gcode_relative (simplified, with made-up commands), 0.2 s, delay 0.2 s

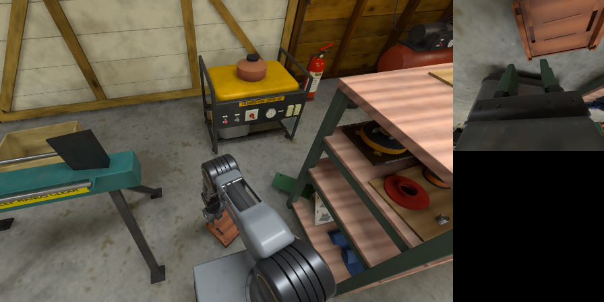R 461 78 199, -8 -4 -100, 46 -89 -1, 40. Base. Head -16 48. Camera 16 145 1204, 64 -18 -74, -27 -96 0

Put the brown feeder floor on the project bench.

G91 G1 X-3.5 Y1.2 Z-5.5 A-0.5 B0.7 C0.0 S40.5
